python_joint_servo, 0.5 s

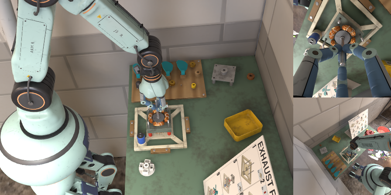R joints 11 9 129 2 34 -5, 338 -69 125, 0 -1 -100, 99 -14 0, 2, tips 0 -8 146, 8 5 146, -8 5 146. Torso joints 275. Base. Camera 215 -779 1035, 8 64 -77, 96 -25 -10
arm.servo_j([0.191, 0.154, 2.251, 0.033, 0.600, -0.080])
arm.gripper.move(0.002)
arm.move_thumb(0.000, -0.008, 0.146)
arm.move_index(0.008, 0.005, 0.146)
arm.move_middle(-0.008, 0.005, 0.146)
torso.move(0.275)
base.move(0.000, 0.000, 0.000)

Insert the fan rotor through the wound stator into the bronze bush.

arm.servo_j([0.191, 0.171, 2.257, 0.035, 0.576, -0.082])
arm.gripper.move(0.000)
arm.move_thumb(0.000, 0.002, 0.140)
arm.move_index(-0.006, -0.002, 0.137)
arm.move_middle(0.007, -0.003, 0.136)
base.move(0.000, 0.000, -0.001)
